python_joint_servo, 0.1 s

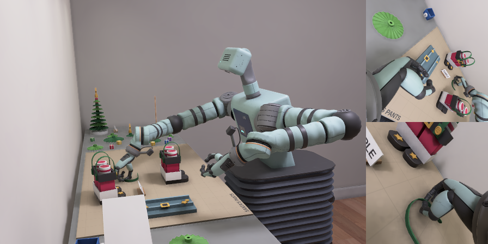R joints 89 21 -58 64 66 -78 66, 683 40 4, 0 0 -100, 95 30 0, 0, tips 15 31 91, 16 44 92, 5 36 63. L joints 124 139 -118 121 152 -47 81, 439 392 166, 38 -92 -10, -58 -32 75, 2, tips 15 -28 91, 15 -50 92, 6 -36 63. Torso joints 123. Base. Camera 738 1494 539, -20 -96 -20, -98 22 -3
right.servo_j([1.552, 0.369, -1.007, 1.120, 1.155, -1.364, 1.147])
right.gripper.move(0.000)
right.move_thumb(0.015, 0.031, 0.091)
right.move_index(0.016, 0.044, 0.092)
right.move_middle(0.005, 0.036, 0.063)
left.servo_j([2.172, 2.430, -2.066, 2.113, 2.653, -0.813, 1.408])
left.gripper.move(0.002)
left.move_thumb(0.015, -0.028, 0.091)
left.move_index(0.015, -0.050, 0.092)
left.move_middle(0.006, -0.036, 0.063)
torso.move(0.123)
base.move(0.000, 0.000, 0.000)

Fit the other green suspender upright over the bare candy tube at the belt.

right.servo_j([1.555, 0.371, -1.005, 1.121, 1.159, -1.368, 1.147])
right.move_thumb(0.016, 0.036, 0.088)
right.move_index(0.017, 0.038, 0.089)
right.move_middle(0.005, 0.036, 0.060)
left.move_middle(0.006, -0.037, 0.062)
